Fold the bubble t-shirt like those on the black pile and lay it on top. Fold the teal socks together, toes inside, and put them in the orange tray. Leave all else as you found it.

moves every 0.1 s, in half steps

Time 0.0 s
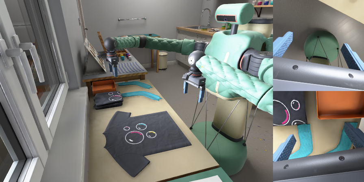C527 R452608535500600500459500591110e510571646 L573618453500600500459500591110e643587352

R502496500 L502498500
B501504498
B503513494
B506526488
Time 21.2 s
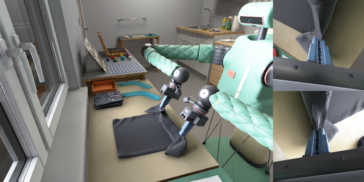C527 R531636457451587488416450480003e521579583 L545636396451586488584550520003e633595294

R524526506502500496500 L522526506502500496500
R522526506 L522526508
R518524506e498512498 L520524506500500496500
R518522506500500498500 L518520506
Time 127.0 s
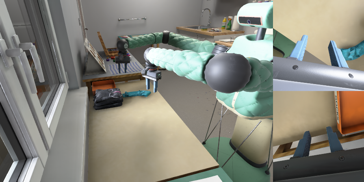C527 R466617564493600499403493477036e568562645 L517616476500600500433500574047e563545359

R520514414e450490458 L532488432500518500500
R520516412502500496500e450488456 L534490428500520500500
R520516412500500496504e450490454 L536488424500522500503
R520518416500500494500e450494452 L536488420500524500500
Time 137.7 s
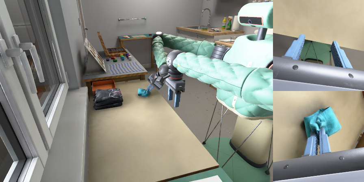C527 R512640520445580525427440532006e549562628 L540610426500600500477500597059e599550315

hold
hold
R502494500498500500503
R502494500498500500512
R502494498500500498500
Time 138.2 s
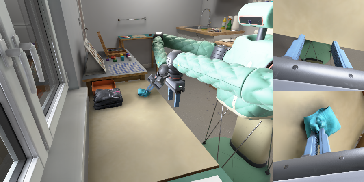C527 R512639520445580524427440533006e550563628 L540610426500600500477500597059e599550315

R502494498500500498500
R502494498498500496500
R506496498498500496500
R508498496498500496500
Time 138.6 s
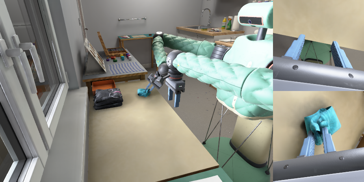C527 R513639520447582524426442533018e550562629 L540610426500600500477500597059e599550315

R510498496498500496500
R512498494496500492500
R516498492496500488500
R518498490496500488500
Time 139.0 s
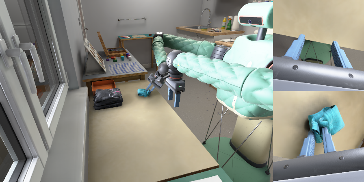C527 R514639519451584522423446534018e550563629 L540610426500600500477500597059e599550315

R520498490496500490500
R522498490496500490500
R524498490496500490500
R522498490496500490500e494496492
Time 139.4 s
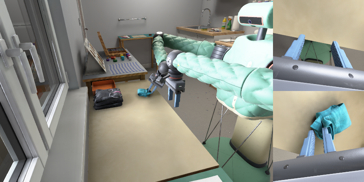C527 R519639517458589519419454536018e550563629 L540610426500600500477500597059e599550315

R520498490496500492500
R518498490494500490500
R516498492494500488500
R510492494494502486500
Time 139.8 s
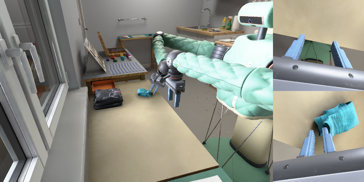C527 R522639516465592516416461538018e551562630 L540610426500600500477500597059e599550315

R508484496494504486504
R506474496492504484500
R506466496490504482500
R506464498490504482500
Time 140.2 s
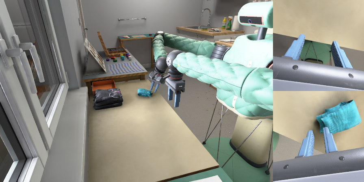C527 R523635515476596511413473542022e553562632 L540610426500600500477500597059e599550315

R504464500492506482508
R500464500492510484500
R498466500492514486505
R494468502492516488500e506490504
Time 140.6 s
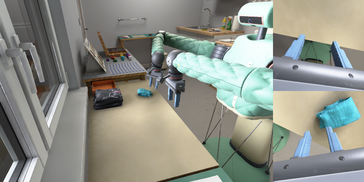C527 R523629515488599507414486549035e555561634 L540610426500600500477500597059e599550315

R494468502494516488505
R494474502496512492500
R496480502496508494500
hold
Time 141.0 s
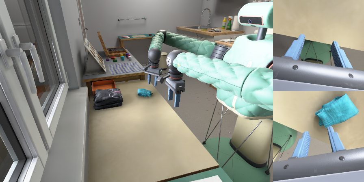C527 R522624516495600503418494556040e557559635 L540610426500600500477500597059e599550315

R500494500500502498500
hold
hold
R502500498502500504503
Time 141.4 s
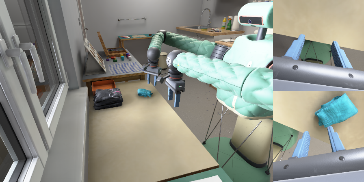C527 R521623516496600503418495557040e557559635 L540610426500600500477500597059e599550315

R502502500504500506506
R500508500506498510500
R498512500508498514504
R496516500512498518500
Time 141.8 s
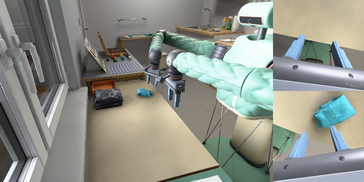C527 R521626516489599507418487556050e556559634 L540610426500600500477500597059e599550315

R496518500514498520503
R494520498516498524500
R494522500518498526503
R496524502520496530500
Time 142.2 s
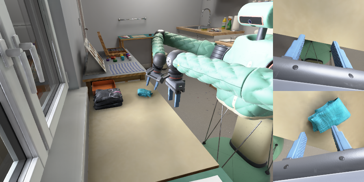C527 R520630516476596516421471553056e552558630 L540610426500600500477500597059e599550315

R494522502520496530504
R496522502520496530500e466494460
R494518500518498528500
R496518500512498520500
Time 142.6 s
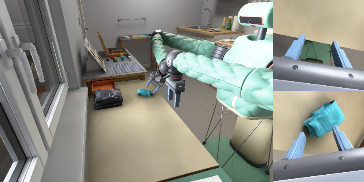C527 R518635517454584529429446545060e546557623 L540610426500600500477500597059e599550315

R496518502
R496518504 L502498500
R496518504
R494514504
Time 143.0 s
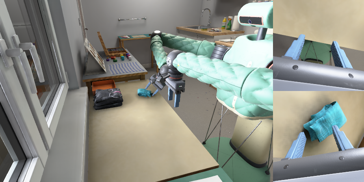C527 R517640517451582530431442543060e544559621 L540610426500600500477500597059e599550315

R494510504
R492504506
R490500506
R488498508
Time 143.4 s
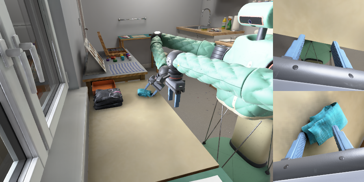C527 R515641519451582530431443543060e545561623 L540610426500600500477500597059e599550315

R488498508500500500496
R490498506
R492498506
hold
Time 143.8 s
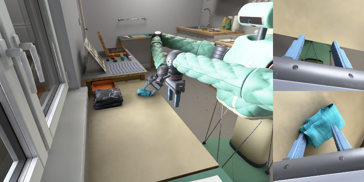C527 R512642520452582530430443544056e546561624 L540610426500600500477500597059e599550315

hold
hold
hold
hold
R502498498502500502492
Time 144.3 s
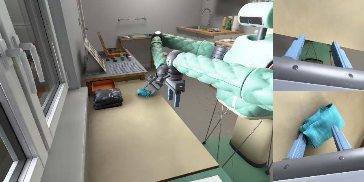C527 R512642520451582530431443543056e546561624 L540610426500600500477500597059e599550315

R502500498502500502486
R500502500500500500500
R500502502500500500493
R498502502500500500500
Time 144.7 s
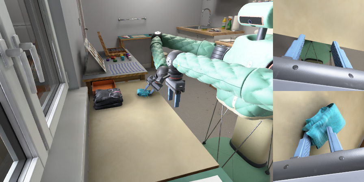C527 R512642520451582531431442543035e546562624 L540610426500600500477500597059e599550315

R498502502500500500490
R496502502500500500490
R498502502500500500494
R498502502
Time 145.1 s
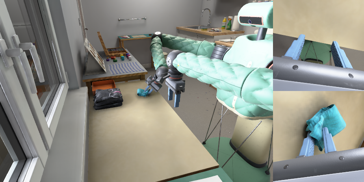C527 R511643521451582531431442543020e546562624 L540610426500600500477500597059e599550315

R498502502500500500492
R496502502
R498504502500500500495e496498496
R498502502
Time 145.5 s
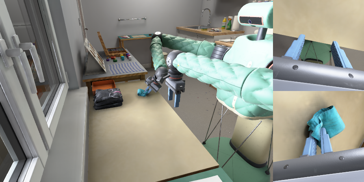C527 R510644522451582531431442543010e546562625 L540610426500600500477500597059e599550315

R498500502
hold
R500500500
R502500500500500500495
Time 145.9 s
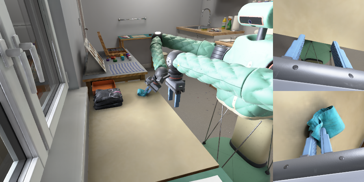C527 R510644522451582531431442543010e547562625 L540610426500600500477500597059e599550315

hold
R502500498500500500495
R502500498500500498495
hold
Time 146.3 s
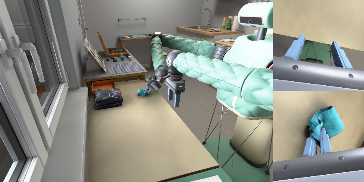C527 R510644522451581531431442543009e546562624 L540610426500600500477500597059e599550315

hold
R500498500
R500494500498498500500
R498488500500498502500
R498482502
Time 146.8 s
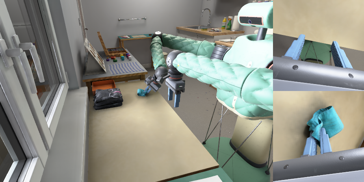C527 R509643522450581531431442542009e547562625 L540610426500600500477500597059e599550315

R496476502500498502500
R496470502500498502500
R494468504502496504500
R494470504
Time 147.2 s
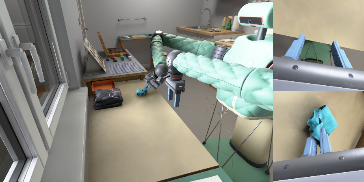C527 R508638523449580530431441541008e549560627 L540610426500600500477500597059e599550315

R494470504502498504500
R496470502502498502500
R496472502502496502500e502486498
R496476502
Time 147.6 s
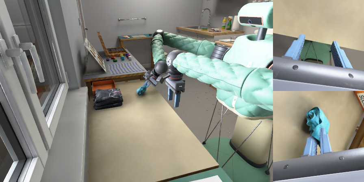C527 R506633524447579530431439539008e550558628 L540610426500600500477500597059e599550315

R498482500502498504500
R500488500
hold
hold
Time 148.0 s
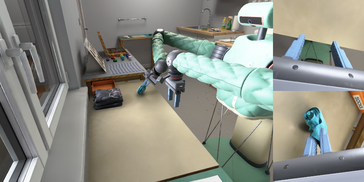C527 R506631524446578530431438538008e551557628 L540610426500600500477500597059e599550315

R502496500
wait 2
R498492502
R492488508500498500500
R484482516500496500500
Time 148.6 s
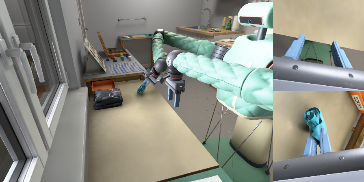C527 R505630525446578530431438538008e552557630 L540610426500600500477500597059e599550315

R476476522500494500500
R468470528500492500500
R462466534500490502500
R456464536502490502500
